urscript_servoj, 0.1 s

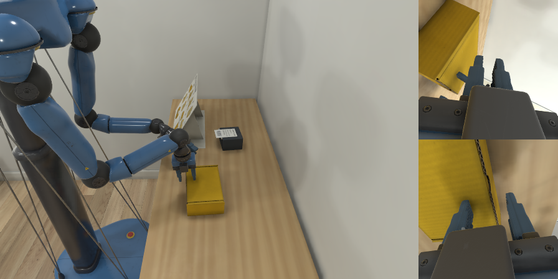R joints -28 8 96 2 -97 117, 459 -3 83, 9 8 -99, -100 -2 -9, 51. L joints 4 -19 104 71 -39 22, 487 111 137, 80 -54 -27, 32 -1 95, 16. Torso joints 753. Base. Camera 525 -872 903, 3 81 -58, 100 -3 0
servoj([-0.4954, 0.1482, 1.6682, 0.0313, -1.6968, 2.0466]) # right
rq_move(118) # right
servoj([0.0666, -0.3339, 1.8193, 1.2323, -0.6748, 0.3869]) # left
rq_move(210) # left
set_torso([0.753])
set_base([0.000, 0.000, 0.0000])

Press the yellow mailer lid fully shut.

servoj([-0.4969, 0.1613, 1.6359, 0.0312, -1.6996, 2.0432]) # right
servoj([0.0658, -0.3333, 1.8174, 1.2363, -0.6746, 0.3827]) # left
set_base([0.000, 0.000, -0.0001])
